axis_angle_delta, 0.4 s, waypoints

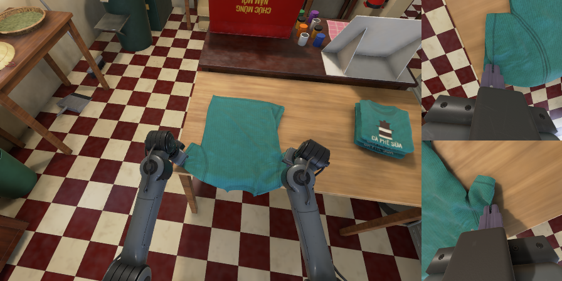R 593 -246 817, 32 -6 -95, -35 -94 -6, 2. L 562 174 798, 23 -13 -97, -49 -87 0, 2. Base. Head 8 58. Camera 228 10 1505, 53 7 -85, 14 -99 0

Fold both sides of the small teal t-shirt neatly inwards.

right position: -0.2 -0.7 0.9; rotation: -0.60 -0.80 0.00 0.7; gripper: 0.0
left position: 0.0 0.0 0.0; gripper: 0.0
head: -0.1 0.0
